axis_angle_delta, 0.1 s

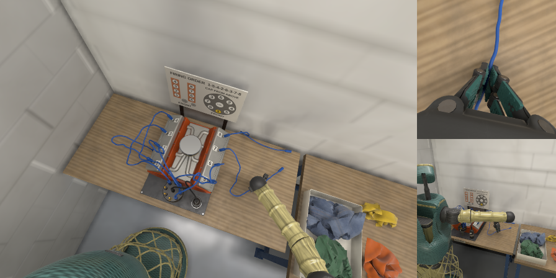R 681 -534 52, 19 -19 -96, -71 -70 0, 6. Base. Camera 350 -244 1303, 40 6 -91, 28 -96 6

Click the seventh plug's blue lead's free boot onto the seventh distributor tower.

position: -1.8 0.6 -2.2; rotation: 0.52 0.85 0.01 0.4; gripper: 0.0
base: 0.0 0.0 0.0
